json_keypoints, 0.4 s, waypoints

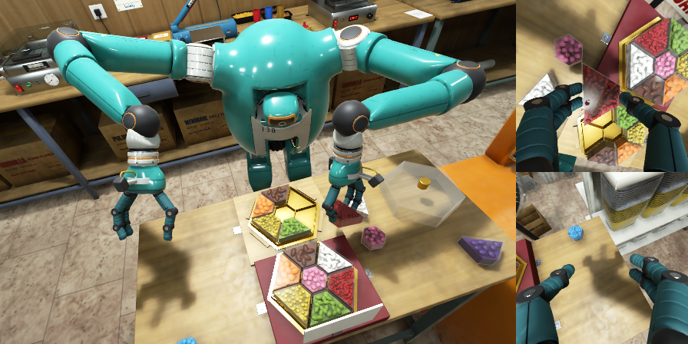R 528 -353 194, 63 -14 -76, -21 -98 0, 80, tips 0 -49 146, 12 48 147, -12 48 147. L 489 94 123, 27 -3 -96, 56 -81 18, 51, tips 0 34 145, 12 -34 147, -12 -34 147. Camera 858 -94 683, -69 0 -72, 9 99 -9
{"right": {"points": [452.7, -336.2, 285.5, 538.9, -304.1, 193.7, 517.9, -401.6, 194.1], "thumb": [0.0, -48.9, 145.7], "index": [11.5, 47.9, 147.0], "middle": [-11.5, 48.1, 146.8]}, "left": {"points": [456.9, 98.1, 238.5, 509.0, 65.8, 129.5, 469.8, 123.0, 116.6], "thumb": [0.0, 33.9, 145.1], "index": [11.5, -33.7, 146.7], "middle": [-11.5, -33.6, 146.6]}}

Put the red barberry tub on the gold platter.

{"right": {"thumb": [0.0, -48.4, 145.6], "index": [11.5, 48.2, 147.0], "middle": [-11.5, 48.4, 146.8]}, "left": {"points": [415.9, 69.3, 239.4, 439.7, 19.3, 129.2, 439.6, 75.2, 118.5], "thumb": [0.0, 24.8, 143.4], "index": [11.5, -26.3, 145.6], "middle": [-11.5, -26.3, 145.6]}}
